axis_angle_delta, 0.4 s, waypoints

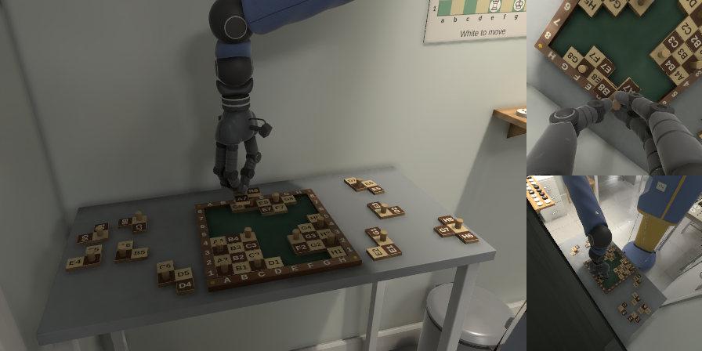R 823 -110 77, 0 0 -100, -33 94 0, 2, tips 0 -14 176, 15 10 178, -15 11 178. Camera 96 300 514, 75 -49 -45, -56 -83 -2

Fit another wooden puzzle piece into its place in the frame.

position: 2.4 6.3 -1.7; rotation: 0.16 -0.57 0.81 0.7; gripper: 0.0; thumb: 0.0 0.2 0.0; index: 0.0 -0.2 -0.1; middle: 0.0 -0.2 0.0
